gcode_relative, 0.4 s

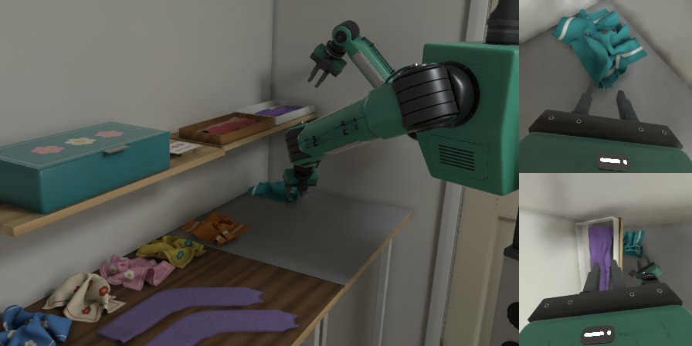R 784 -185 439, 60 0 -80, -73 -41 -55, 20. L 779 -109 47, 53 -28 -80, -48 -88 0, 44. Base. Camera -526 1200 689, 72 -63 -30, -65 -76 3

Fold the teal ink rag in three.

T2 G91 G1 X13.1 Y-5.0 Z-18.1
